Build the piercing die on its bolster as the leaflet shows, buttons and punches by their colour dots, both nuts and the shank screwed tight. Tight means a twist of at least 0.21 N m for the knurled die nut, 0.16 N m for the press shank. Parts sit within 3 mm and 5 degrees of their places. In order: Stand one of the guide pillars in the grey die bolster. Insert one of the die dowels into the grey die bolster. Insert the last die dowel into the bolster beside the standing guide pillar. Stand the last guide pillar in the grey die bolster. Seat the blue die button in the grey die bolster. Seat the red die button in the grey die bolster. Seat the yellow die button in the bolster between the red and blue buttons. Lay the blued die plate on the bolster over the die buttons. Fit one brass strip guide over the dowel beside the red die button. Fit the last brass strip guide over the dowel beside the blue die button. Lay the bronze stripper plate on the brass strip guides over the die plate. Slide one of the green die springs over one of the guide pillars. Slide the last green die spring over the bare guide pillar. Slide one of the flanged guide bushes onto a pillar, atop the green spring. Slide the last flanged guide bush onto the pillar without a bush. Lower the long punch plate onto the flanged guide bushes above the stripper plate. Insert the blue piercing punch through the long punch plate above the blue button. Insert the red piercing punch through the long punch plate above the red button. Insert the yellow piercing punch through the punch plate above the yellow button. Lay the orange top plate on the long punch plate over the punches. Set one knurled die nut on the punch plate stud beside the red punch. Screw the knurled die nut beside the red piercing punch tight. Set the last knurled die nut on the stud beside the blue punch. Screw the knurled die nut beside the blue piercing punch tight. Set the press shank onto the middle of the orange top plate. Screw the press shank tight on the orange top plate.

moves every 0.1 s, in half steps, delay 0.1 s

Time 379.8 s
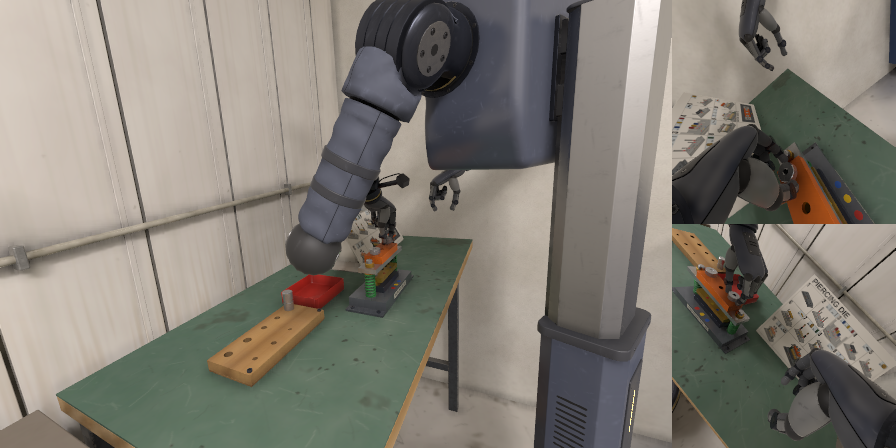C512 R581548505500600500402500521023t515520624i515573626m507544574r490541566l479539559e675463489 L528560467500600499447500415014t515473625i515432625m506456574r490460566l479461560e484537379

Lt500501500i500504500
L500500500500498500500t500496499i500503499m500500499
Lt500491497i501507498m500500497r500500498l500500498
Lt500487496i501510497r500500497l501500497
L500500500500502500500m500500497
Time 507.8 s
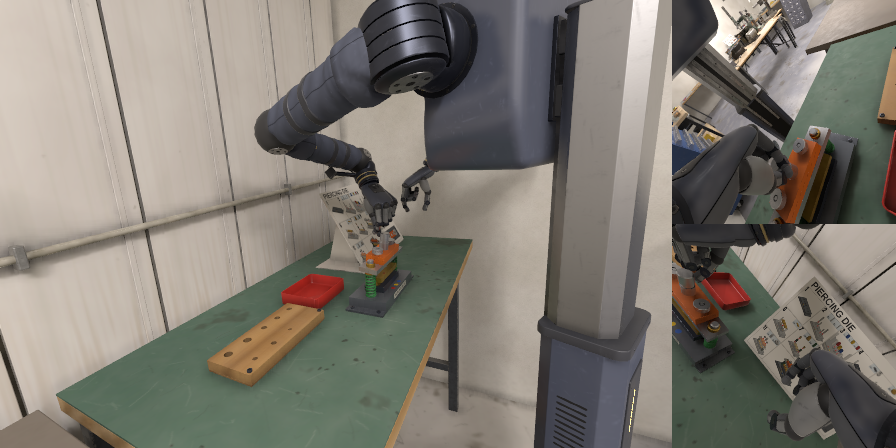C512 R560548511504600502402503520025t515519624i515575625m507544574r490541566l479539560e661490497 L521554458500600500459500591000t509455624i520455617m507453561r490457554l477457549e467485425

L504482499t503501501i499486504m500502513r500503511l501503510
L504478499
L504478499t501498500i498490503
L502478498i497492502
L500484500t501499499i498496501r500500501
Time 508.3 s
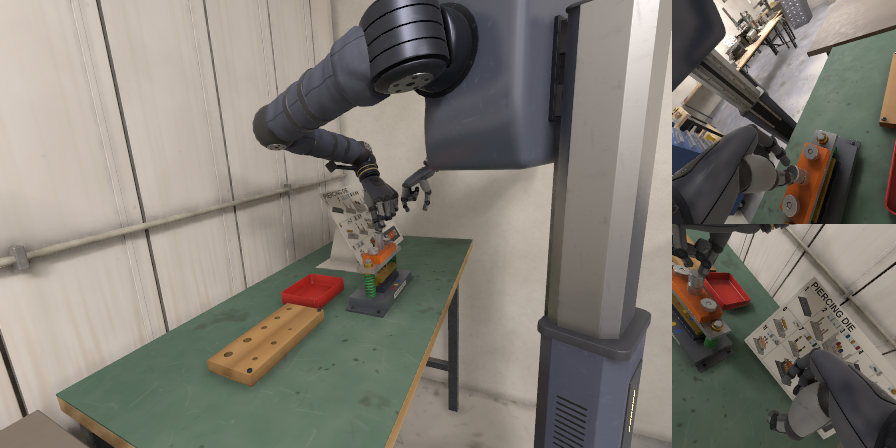C512 R561548511503600502402503520025t515519624i515575625m507544574r490541566l479539560e661490497 L522549458500600500459500591000t512460626i518437623m507456574r490460565l478461559e466483425

Lt502496499i499494501l501500500
Lt503478491i502512496m500501498r500500499l501500499
Lt505464481i504529488m500500497r500500497l501500497
Lt507460473i506537481m500500497
Lt506471480i505528486m500500497r500500497l501500497
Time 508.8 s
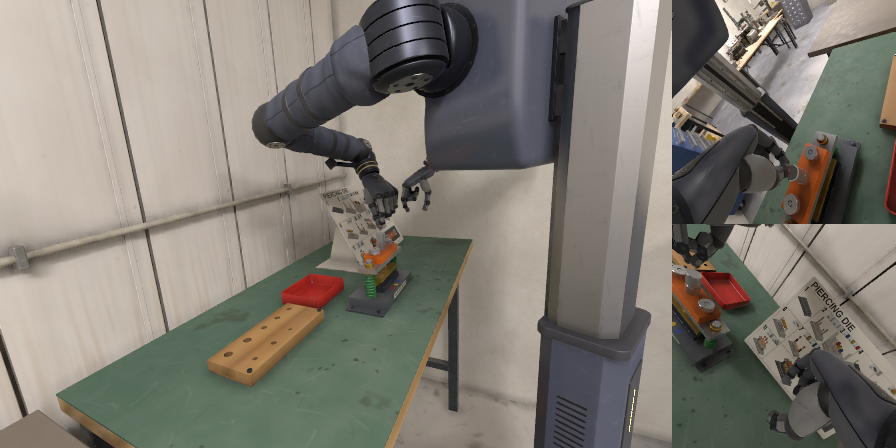C512 R560548511503600502402503520025t515519624i515575625m507544574r490541566l479539560e661490497 L521547458500600500459500591000t513447622i516439623m507456572r490460564l479461558e465482425

Lt505480487i504520491m500500497r500500497l501500498
Lt505488493i503512496m500500497l500500498
Lt504496497i502503499m500500497r500500497l500500498
Lt502505501i499495502m500500497l500500498
Lt501508502i499491503
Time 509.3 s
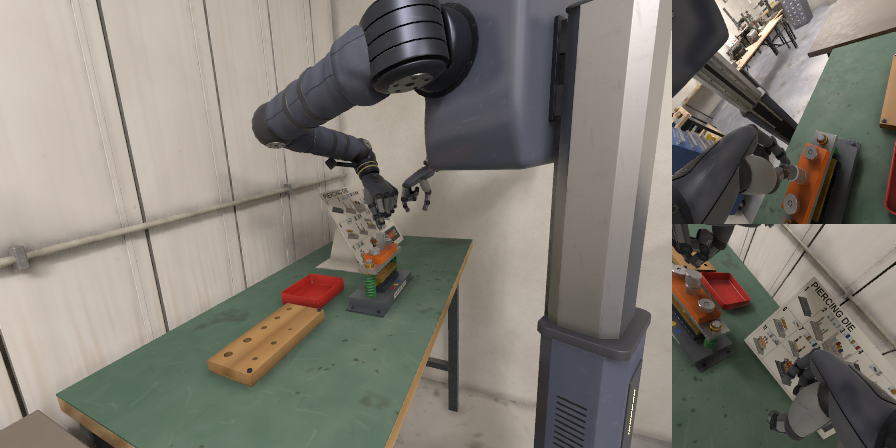C512 R560548511503600502402503520025t515519624i515575625m507544574r490541566l479539560e661490497 L521547458500600500459500591000t514449621i518439623m507455568r490460560l479460554e465482425

Lt500513503i499491502m500501500r500500501l501500500
Lt500521503i499493501m500501504r500500502l500500503
Lt500524501i499495500m500500506r500499505
Li498497500m500500506r500500505
Lt500510500i499499500r500499503l500500502
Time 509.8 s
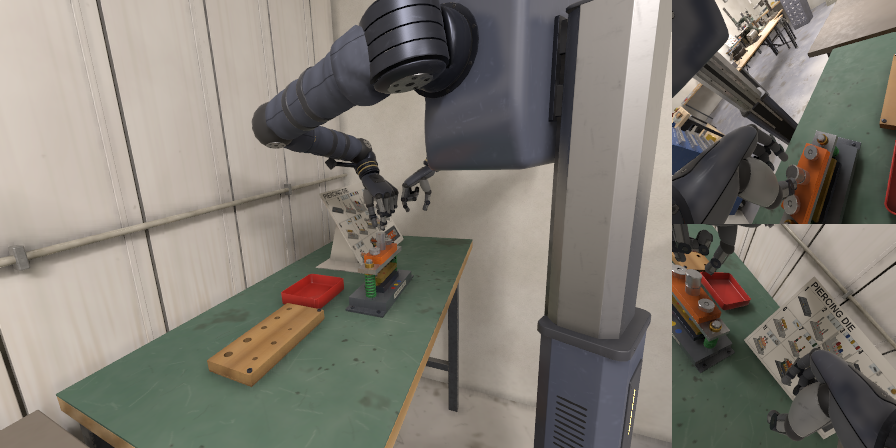C512 R560548511503600502402503520025t515519624i515575625m507544574r490541566l479539560e661490497 L521547458500600500459500591017t514473624i517427625m507456572r490460563l479461556e465482425

Lr500500502
Li500501500l500500502
Lt501499500r500500501
hold
Li499501500l501500501
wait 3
Lt500494499i501506499m500500499
L500498500500492500500t500498500i500501500m499500500
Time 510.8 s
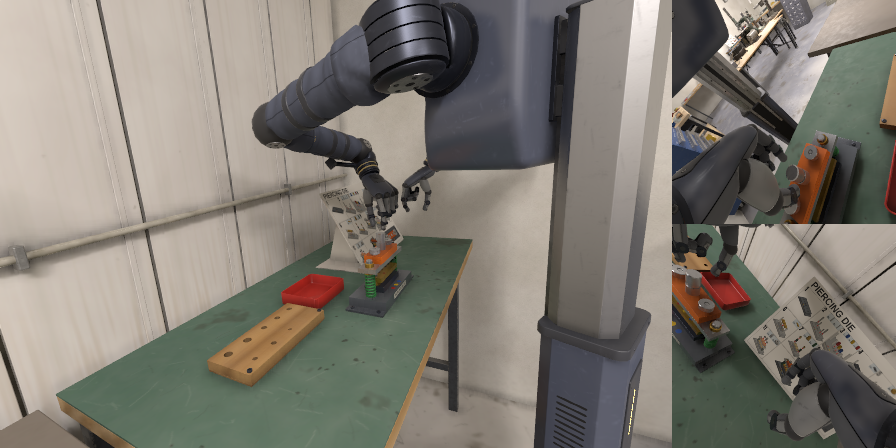C512 R561548511503600502402503520025t515519624i515575625m507544574r490541566l479539560e661490497 L521547458500600500459500591021t515478624i515428625m507456574r490460566l479461559e465482425

L500500500500456500500t500493499i501508499m500500499r500500499l500500499
L500500500500418500500t500502501i500498501m500500501r499500500l500501500
L498500498500398500500i500498500
L496500497500394500500r500500501l500500501
L498500498500394500500
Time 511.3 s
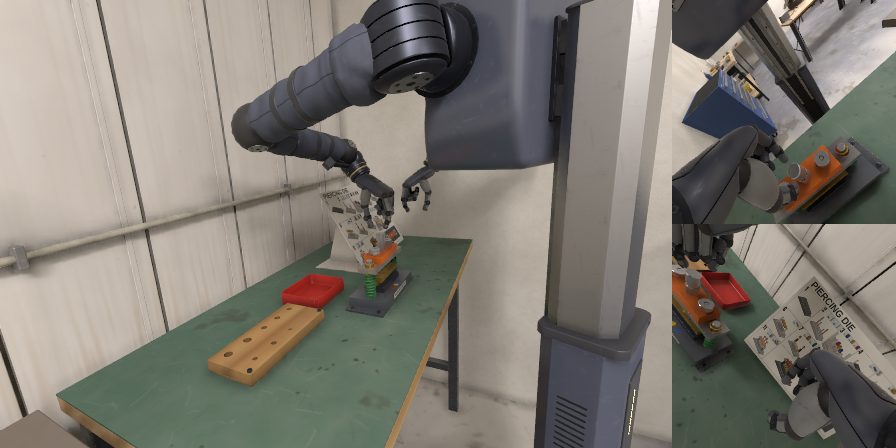C512 R560548511503600502402503520025t515519624i515575625m507544574r490541566l479539560e661490497 L521547458500600500414500551018t515476624i515430625m507456574r490460566l479461559e457483415

L502498500502402498500
L502498500502438498500
L502498500500478498500
hold
hold
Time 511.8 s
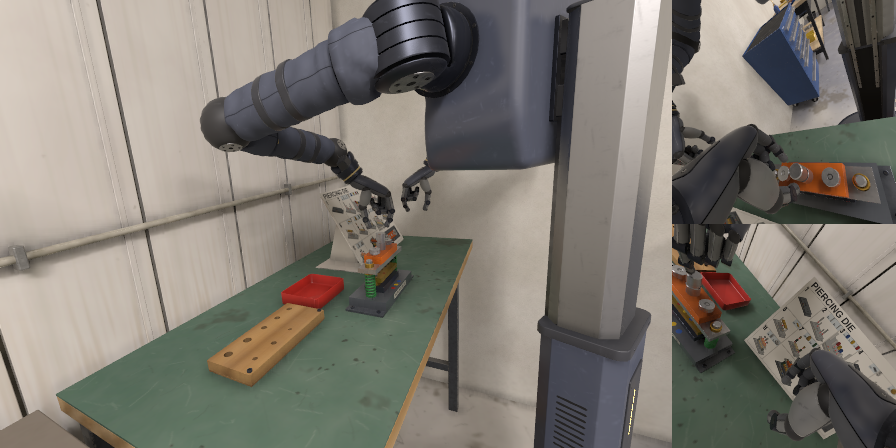C512 R561548511503600502402503520025t515519624i515575625m507544574r490541566l479539560e661490497 L521547458500600500400500496019t515477625i515429625m507456574r490460566l479461560e449483401

hold
hold
hold
hold
hold
L503500496
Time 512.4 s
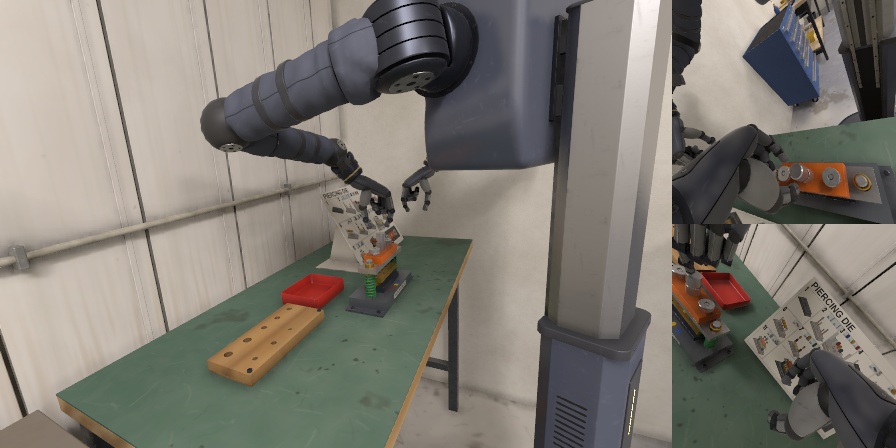C512 R560548511503600502402503520025t515519624i515575625m507544574r490541566l479539560e661490497 L521547458500600500400500496019t515477625i515429625m507456574r490460566l479461560e449483401

L508502493
L506510493
L503518496
L500522500
L500522500
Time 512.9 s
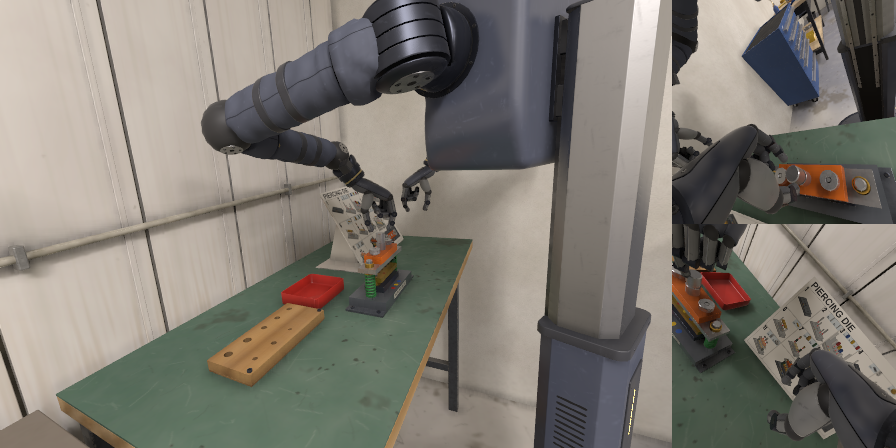C512 R561548511503600502402503520025t515519624i515575625m507544574r490541566l479539560e661490497 L523549457500600500400500496019t515477625i515429625m507456574r490460566l479461560e449484401

L500520500
L500518500
L500512498
hold
hold
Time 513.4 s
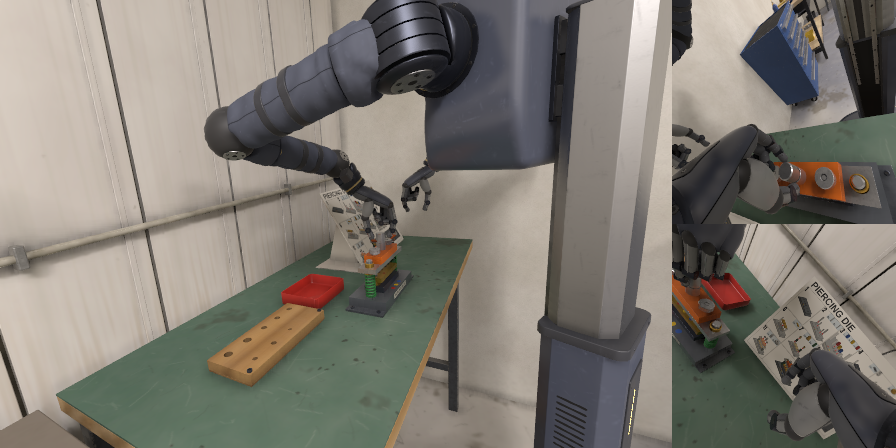C512 R560548511503600502402503520025t515519624i515575625m507544574r490541566l479539560e661490497 L523554457500600500400500496019t515477625i515429625m507456574r490460566l479461560e450487401

hold
L500500502
hold
L500498502
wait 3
Lt500493500i500504500
hold
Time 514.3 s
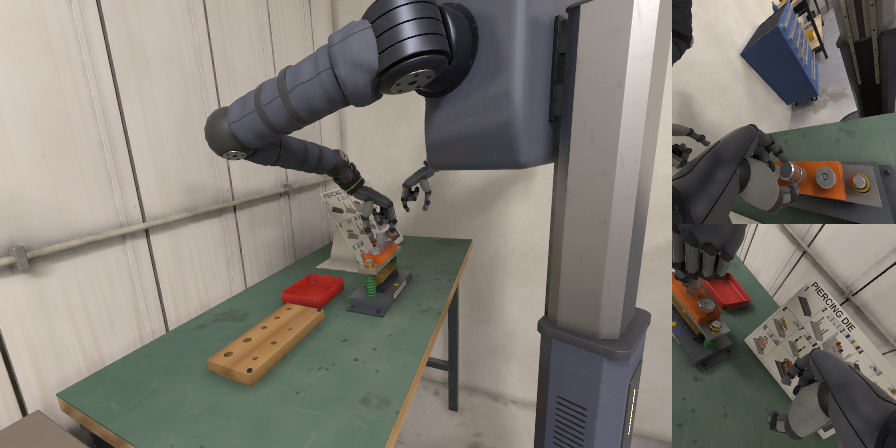C512 R560548511503600502402503520025t515519624i515575625m507544574r490541566l479539560e661490497 L522554457500600500400500496019t515477625i515429625m507456574r490460566l479461560e450487401

hold
Lt500495500i500504500
Lt500500499i500504500
Li500502500
Lt501482494i502515495m500500498r500500498l500500499
Lt504466486i505530487m500500497r500500497l500500497
Lt506455477i508540478m500500497l501500497
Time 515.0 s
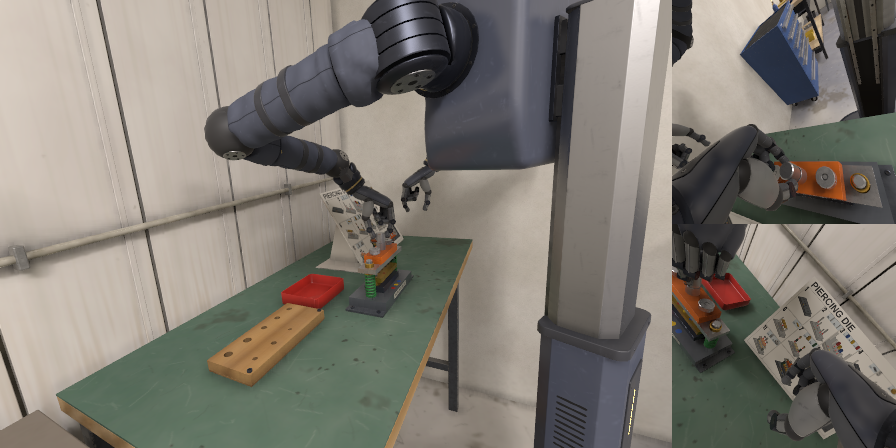C512 R561548511503600502402503520025t515519624i515575625m507544574r490541566l479539560e661490497 L522554458500600500400500496010t515471624i516435625m507456574r490460566l479461560e450487401

Lt506457477m500500497r500500497
Lm500500497r500500497l501499498
Lm500500497l501500498
Li508540478m500500497r500500497l500500498
Lt505459478m500500497r500500497l500500498
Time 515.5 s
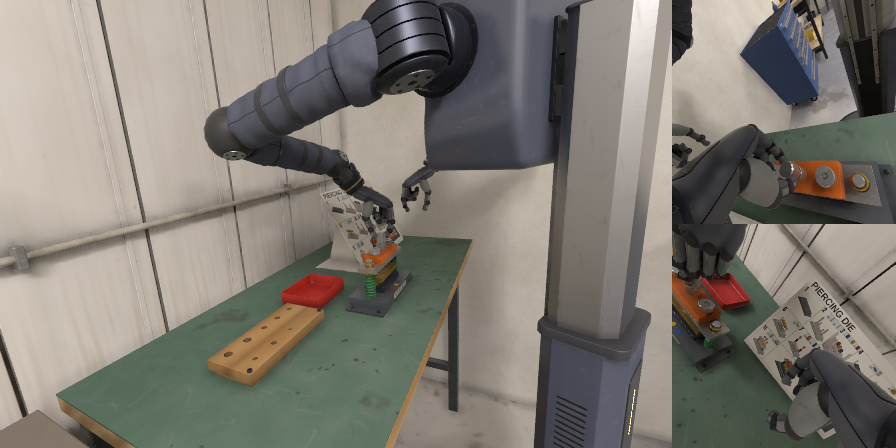C512 R560548511503600502402503520025t515519624i515575625m507544574r490541566l479539560e661490497 L522554457500600500400500496007t515468624i515436625m507456569r490460561l479460556e450487401

hold
L502500498500512500500m500500497r500499497l500499498
L502500498500534500500
L502500498500538500500
L500500498500522500500m500499498r499499499l500499499
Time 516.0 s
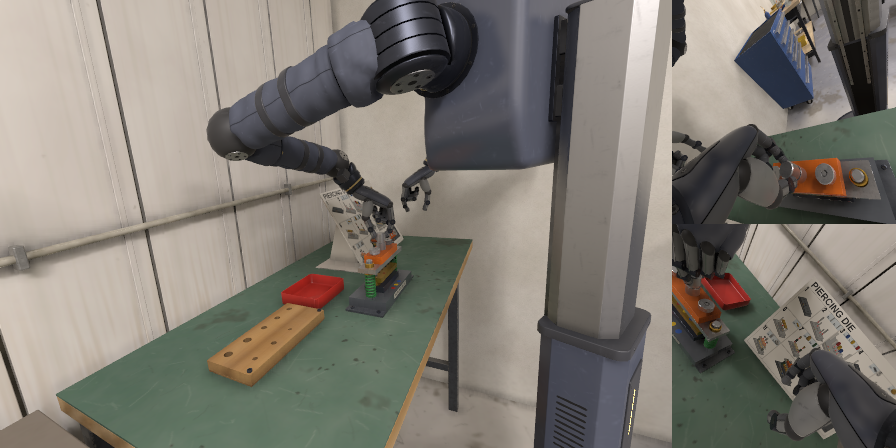C512 R560548511503600502402503520025t515519624i515575625m507544574r490541566l479539560e661490497 L522554458500600500400500508007t517468624i515435625m507456565r490459557l479460552e451487403

hold
hold
Lt501459478i508540477r500498499l500499499
L501500496500506500500
L501500496500518500500
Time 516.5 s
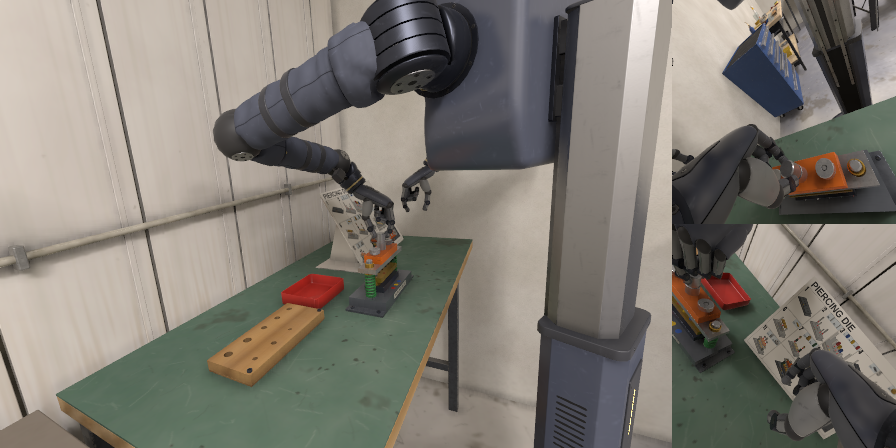C512 R560548511503600502402503520025t515519624i515575625m507544574r490541566l479539560e661490497 L522554458500600501401500517007t519467624i515435625m507455563r490458556l478458551e452487405

L501500496498520500500
Lt499460479i508541477
hold
hold
L499500496500514500500
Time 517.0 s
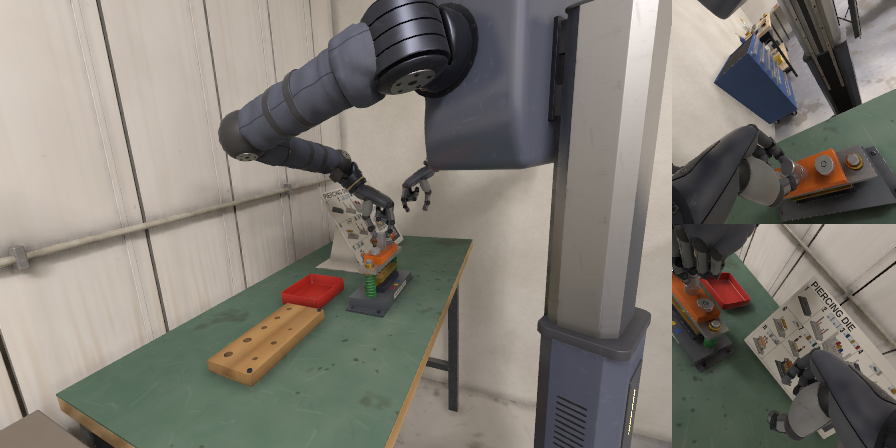C512 R561548512503600502402503520025t515519624i515575625m507544574r490541566l479539560e661490497 L522554458501600500404501527007t520467624i515435625m507455563r490457556l478458551e453487407

L499500496500524500500t497461479i509542476
hold
L499500494500506502500t495463480
L499500494
hold
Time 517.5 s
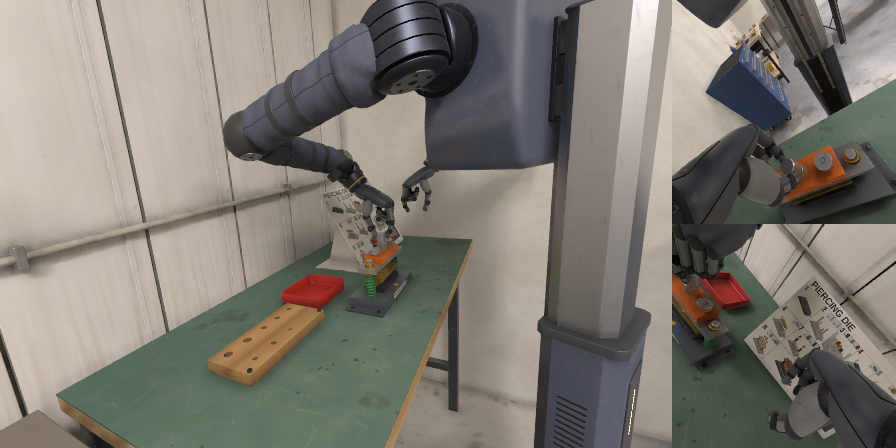C512 R561548512503600502402503520025t515519624i515575625m507544574r490541566l479539560e661490497 L523554458501600500407501536006t522465624i515434625m507455563r490457556l478458551e455487409

L498500498500500500500t493463480
hold
Li508543475
hold
L500500498500500500500t492463479i508544474
hold
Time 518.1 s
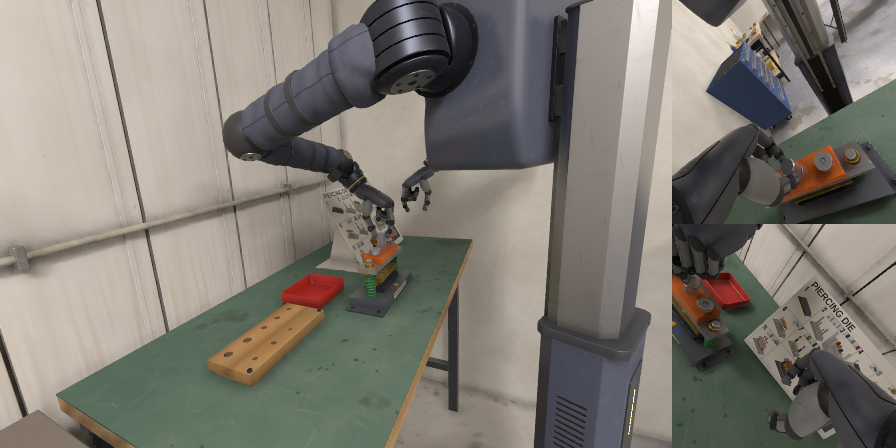C512 R560548511503600502402503520025t515519624i515575625m507544574r490541566l479539560e661490497 L522554458501600501406500535006t521466624i515434625m507455563r490457556l478458551e455487409

hold
hold
L500500500500500500500t492463480
hold
hold
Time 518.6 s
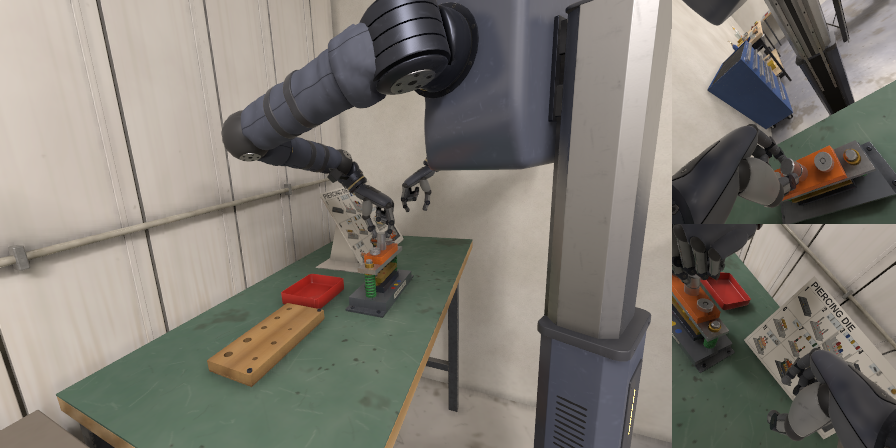C512 R560548511503600502402503520025t515519624i515575625m507544574r490541566l479539560e661490497 L522554458501600501406501534006t520465623i515434625m507455563r490457556l478458551e454488409

Lt491464480
hold
Lt496479492i505527490
Lt508500501i500501500
Lt511522509i497479506
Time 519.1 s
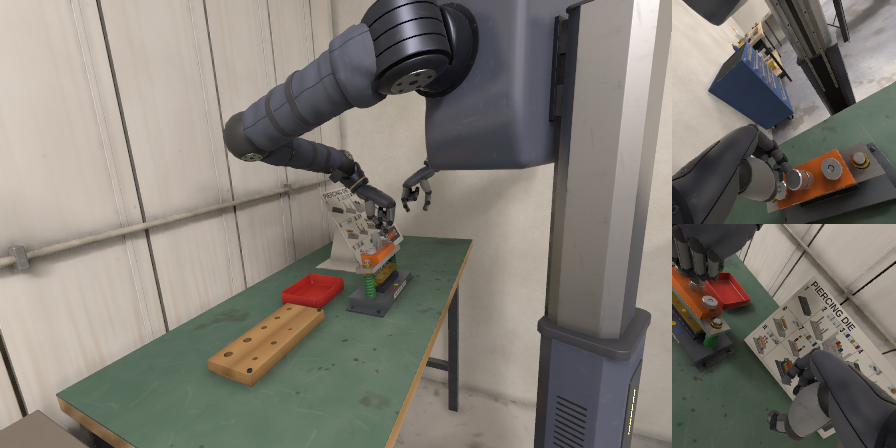C512 R561548512503600501402503520025t515519624i515575625m507544574r490541566l479539560e661490497 L524554459501600501406501534000t509445615i519453619m507455563r490457556l478458551e455488409

Lt507526507i497477505m500501502r500501502l500501501
Lt505528506i497483503m500501506r500503503l500501502
Lt507530506i499495501r500502506l501502505
Lt509532506i499499500m499500506r500500505l501501503
Lt511534506m499500506r500500504l501502505
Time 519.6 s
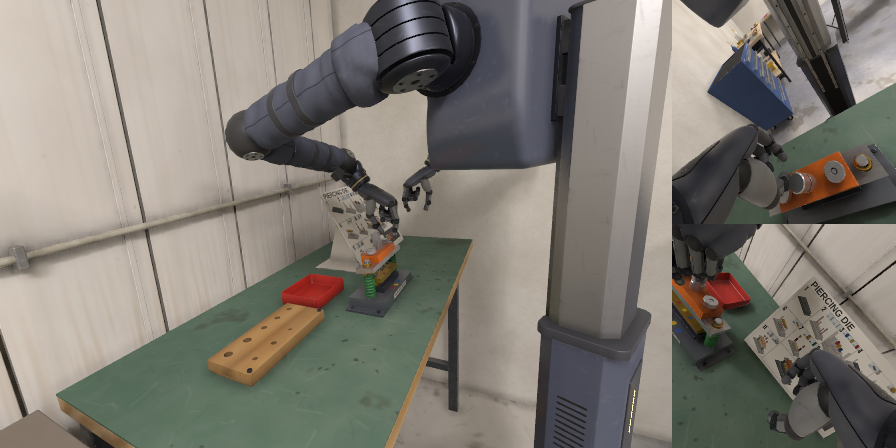C512 R561548511503600502402503520025t515519624i515575625m507544574r490541566l479539560e662490497 L525553458501600501406501535002t510459619i515428625m507456568r490459559l478459553e455488410

Lt512536505l500501504
Lt513537504m500500502r500500502l500501504
Lt514539502m500500501r500500502
Lt515540502m500500501r500500502
Lt516540501
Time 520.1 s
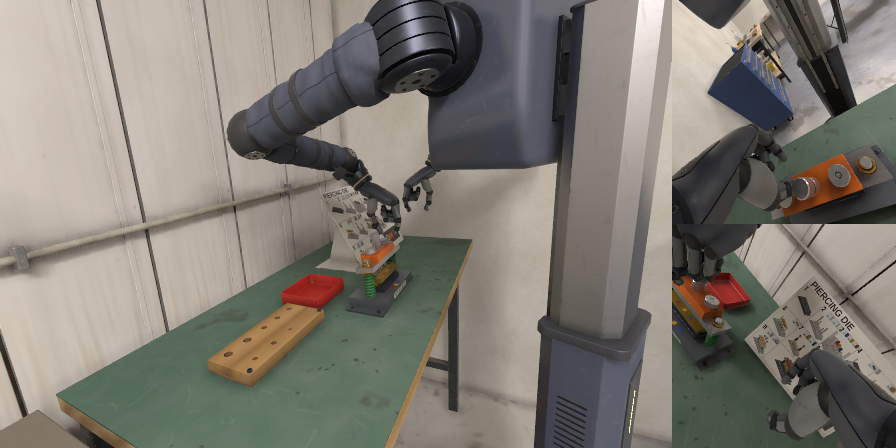C512 R562548511503600502402503520025t515519624i515575625m507544574r490541566l479539560e662490497 L526553459501600501407501536010t512468622i515428625m506457573r490459565l478461559e455488410

L470510498t515539500r500501501
Lt516540499
Lt515539499
hold
L470512496500498502500t513537499
L477512493498500502500t512537499
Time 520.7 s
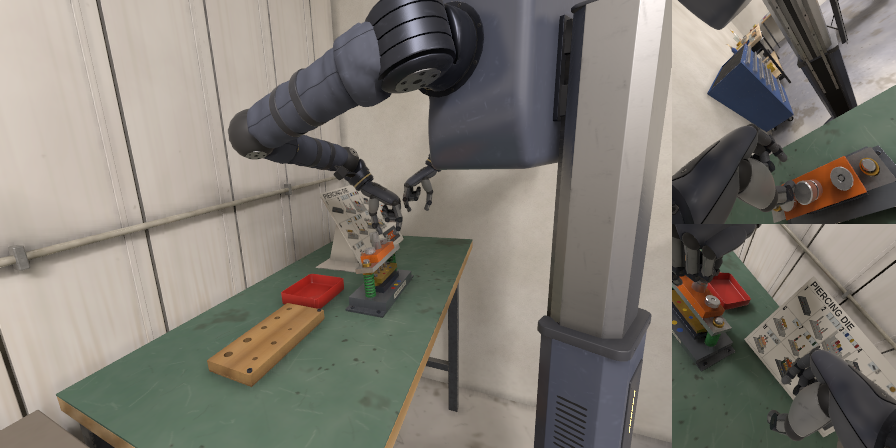C512 R562548511503600502402502520025t515519624i515575625m507544574r490541566l479539560e661490497 L527552458502600501407501536015t512472624i515428625m506457574r490460566l478461560e455488411

L481512492497502504500t511535499
hold
L476512497t512530499
Lt509528499
Lt509526499
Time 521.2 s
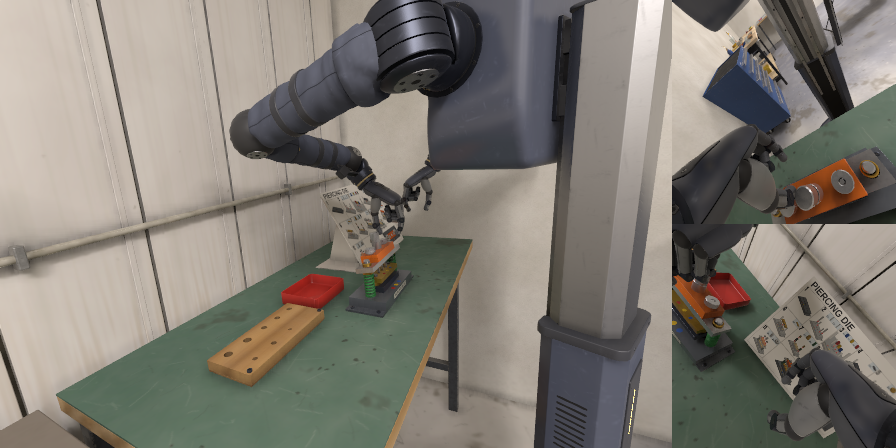C512 R561548511503600502402503520025t515519624i515575625m507544574r490541566l479539560e661490497 L528552457500600501408500539021t510478624i515428625m506457574r490460566l478461560e456487412

Lt510525499
Lt510524499
L475512501t511523500
Lt510522500
Lt510521500
Lt510520500
Lt510520500
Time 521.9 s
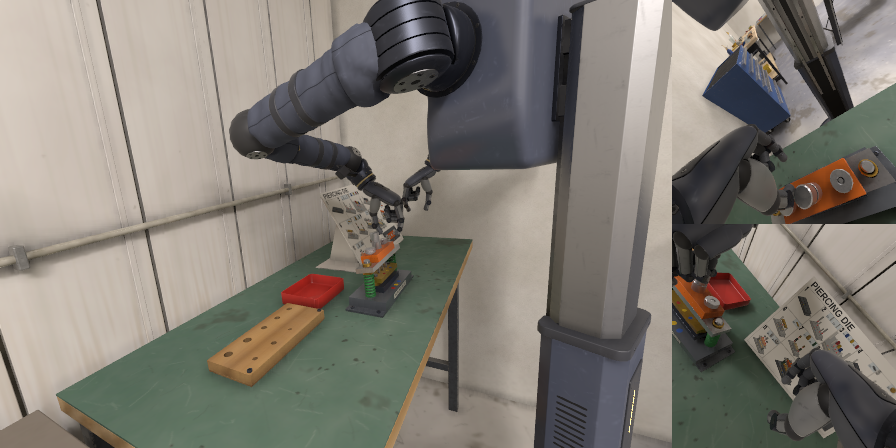C512 R561548511503600502402503520025t515519624i515575625m507544574r490541566l479539560e661490497 L528553458500600501408500539019t510476622i515428625m506457574r490460566l478461560e456487412

L480510498t510518501
L486510497t510518501
L491510496t510517501
L491508496t509515501
hold
Lt509512502
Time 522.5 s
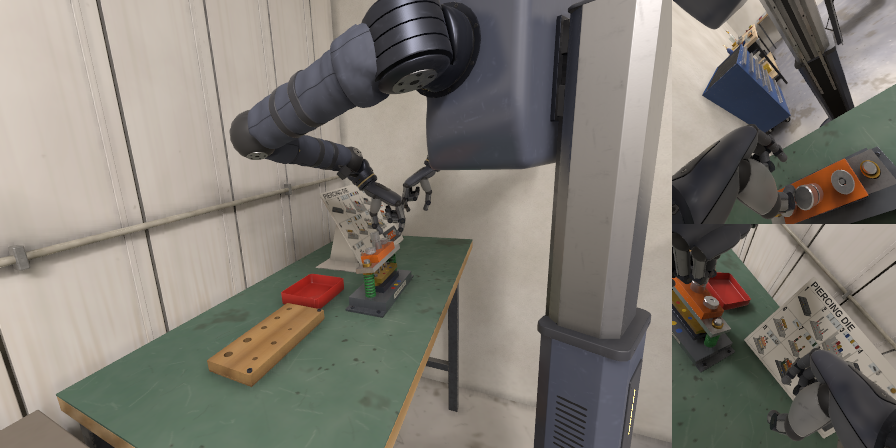C512 R561548511503600502402503520025t515519624i515575625m507544574r490541566l479539560e661490497 L529553458500600501408500538020t511478621i515428625m506457574r490460566l478461560e457487412

Lt509510502
Lt509509502
Lt509510502
L487508495
Lt509511503
L491508494
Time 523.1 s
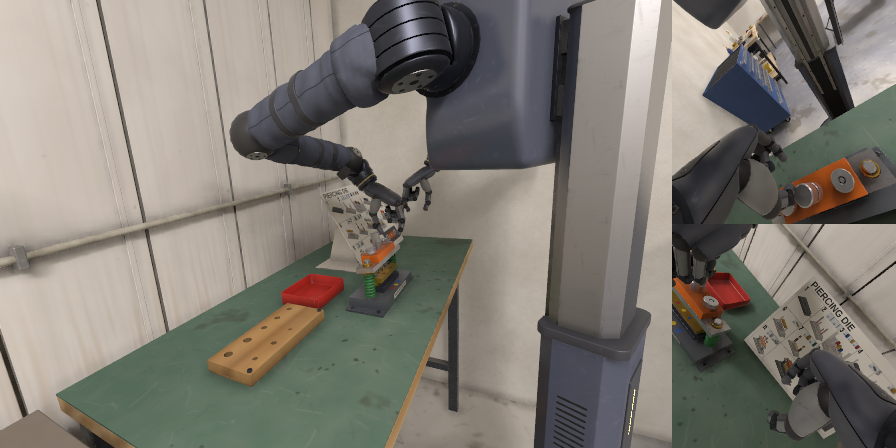C512 R561548512503600502402503520025t515519624i515575625m507544574r490541566l479539560e661490497 L528553458500600501408500538019t511476621i515428625m506457574r490460566l478461560e457487412

L493508494
hold
Lt509509502
hold
Lt510509502
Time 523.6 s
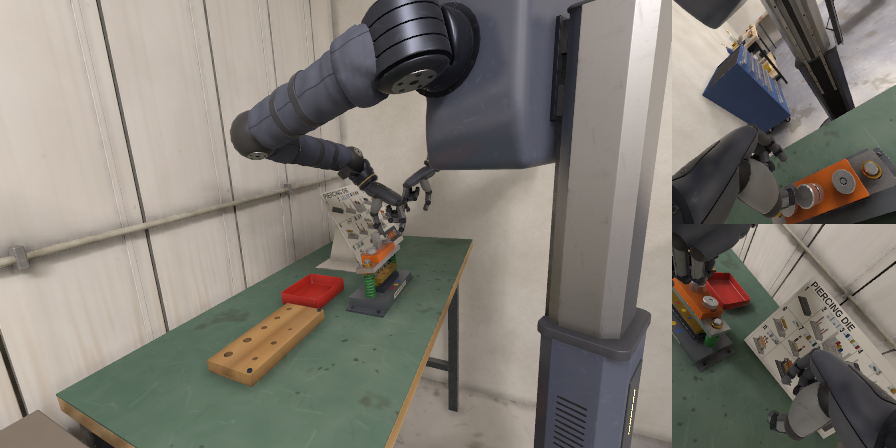C512 R561548511503600502402503520025t515519624i515575625m507544574r490541566l479539560e661490497 L529553458500600501408499538020t512477623i515428625m506457574r490460566l478461560e457487413

Lt510509502
hold
L489508496t510509502
L489498496
L489490494t510510502
L491482496
L491478496
L491476496
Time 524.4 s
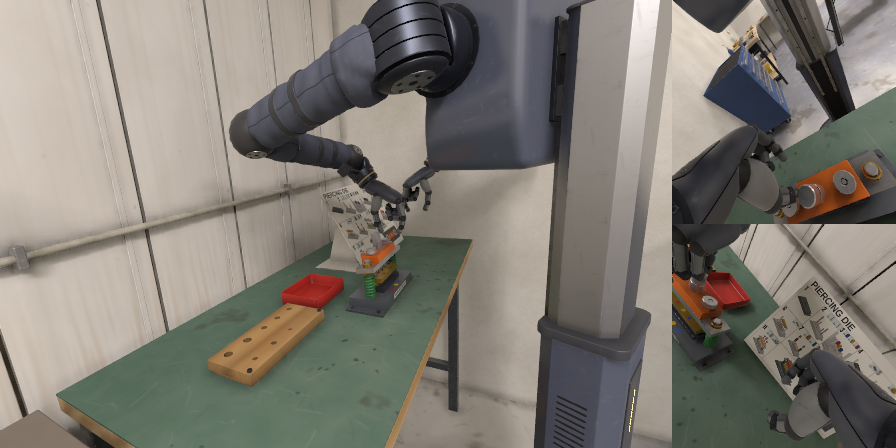C512 R561548512503600501402503520025t515519624i515575625m507544574r490541566l479539560e661490497 L529551457500600500408500538021t513478625i515428625m506457574r490460566l478461560e456486413

L493480496t510507501
L496488499t498497499
L500496500t494493499
Lt493493499
hold
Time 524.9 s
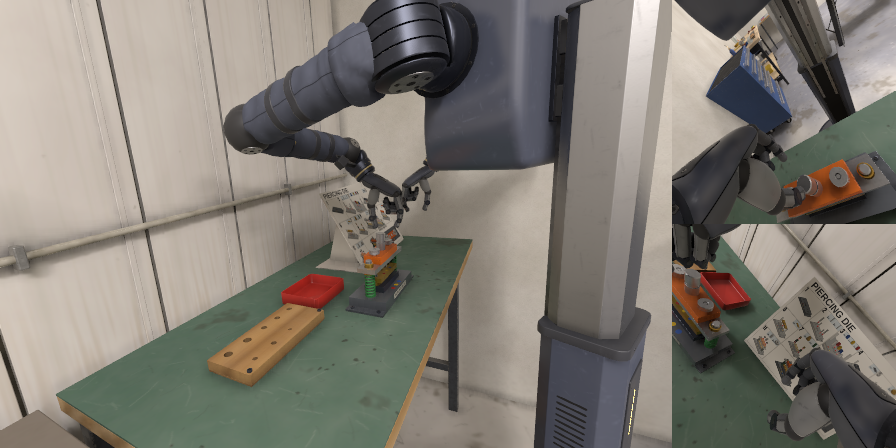C512 R560548511503600502402503520025t515519624i515575625m507544574r490541566l479539560e661490497 L528547457500600500407500537025t519482625i515428625m506457574r490460566l478461560e455484412

hold
hold
hold
hold
L499480496
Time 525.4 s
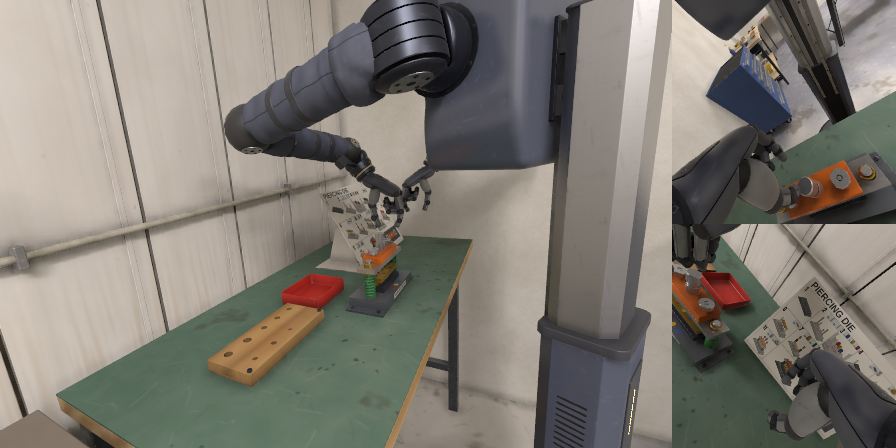C512 R560548511503600502402503520025t515519624i515575625m507544574r490541566l479539560e661490497 L528547457500600500407500537021t515479625i515428625m506457574r490460566l478461560e455484412

L495460485
L485454464
L477460444
L473470435
L473484433
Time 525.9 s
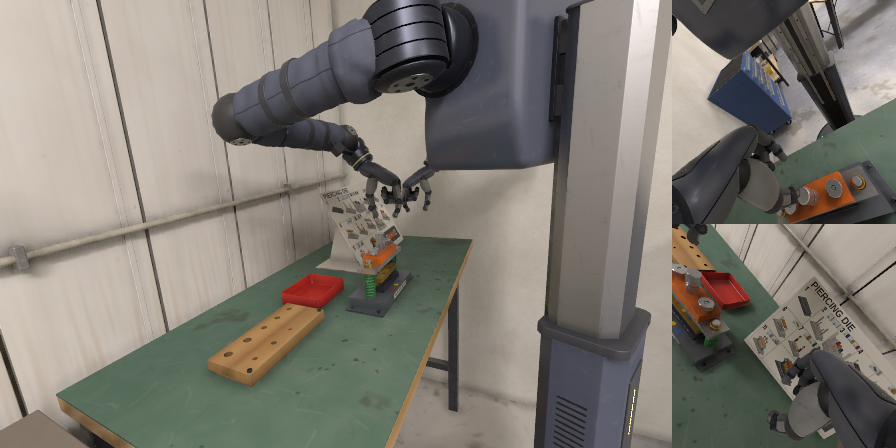C512 R561548511503600502402503520025t515519624i515575625m507544574r490541566l479539560e661490497 L525538450500600500407500537021t515479625i515428625m506457574r490460566l478461560e450479406

L477494444
L484498460
L492500480
L497500493
L500500500
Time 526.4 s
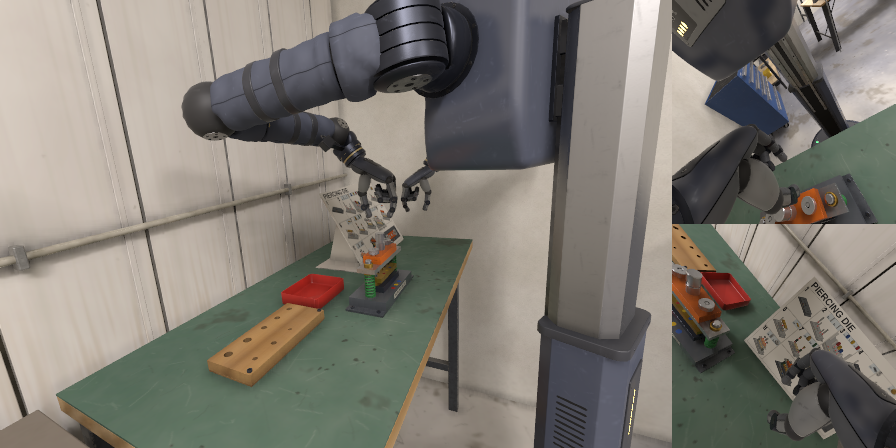C512 R560548511503600502402503520025t515519624i515575625m507544574r490541566l479539560e661490497 L520536437500600500407500537021t515479625i515428625m506457574r490460566l478461560e445477393

hold
hold
hold
hold
hold
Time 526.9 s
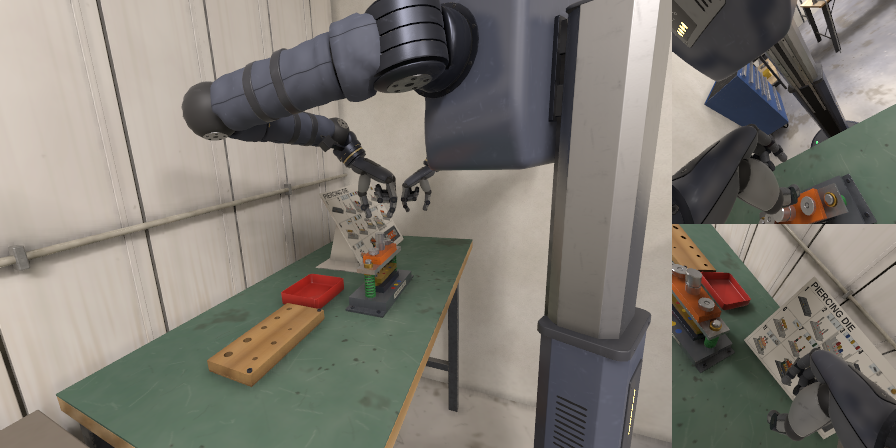C512 R561548511503600502402503520025t515519624i515575625m507544574r490541566l479539560e661490497 L520536437500600500407500537021t515479625i515428625m506457574r490460566l478461560e445477394

hold
hold
hold
hold
hold
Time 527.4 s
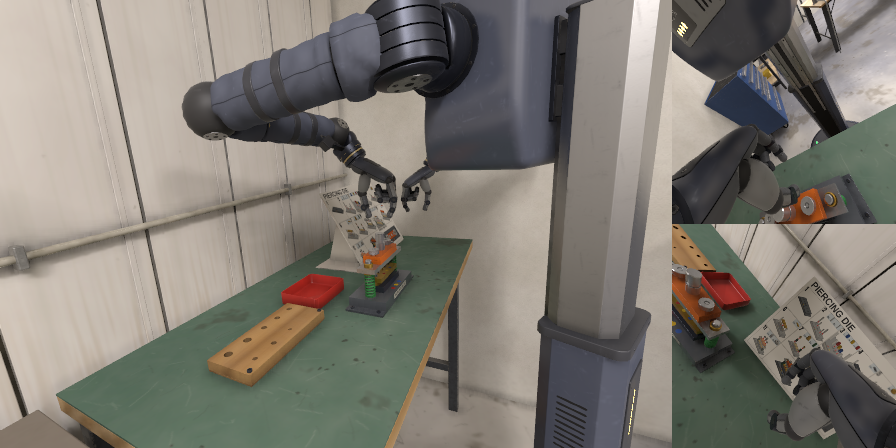C512 R560548511503600502402503520025t515519624i515575625m507544574r490541566l479539560e661490497 L520536437500600500407500537021t515479625i515428625m506457574r490460566l478461560e445477394

done
